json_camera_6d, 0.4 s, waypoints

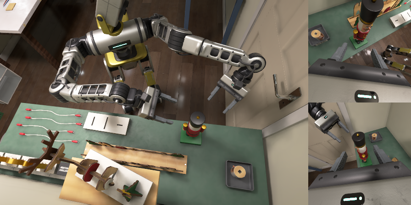R 68 34 661, 90 33 27, -22 90 -38, 80. L 273 7 725, -42 72 55, -64 -67 37, 72. Base. Camera 941, -10 -41 -91
{"right": {"position": [0.068, 0.034, 0.661], "rotation": [0.367, -0.290, -0.884, -0.216, 0.898, -0.384], "gripper": 0.080}, "left": {"position": [0.273, 0.007, 0.725], "rotation": [-0.638, 0.199, -0.744, -0.645, -0.666, 0.374], "gripper": 0.072}, "base": [0.000, 0.000, 0.000]}

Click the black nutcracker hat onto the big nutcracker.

{"right": {"position": [0.064, 0.033, 0.660], "rotation": [0.370, -0.288, -0.883, -0.212, 0.900, -0.382], "gripper": 0.080}, "left": {"position": [0.273, 0.007, 0.725], "rotation": [-0.638, 0.199, -0.744, -0.645, -0.666, 0.375], "gripper": 0.072}, "base": [0.000, 0.000, 0.000]}
